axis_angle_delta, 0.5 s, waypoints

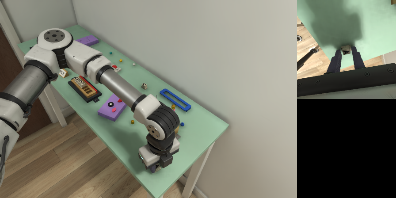R 533 -263 28, 0 1 -100, 84 -55 -1, 28. Base. Camera 251 -358 629, 64 30 -71, 43 -90 1

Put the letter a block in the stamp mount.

position: 0.0 0.0 0.6; rotation: -0.35 -0.12 0.93 0.2; gripper: 0.0
base: 0.0 0.0 0.0
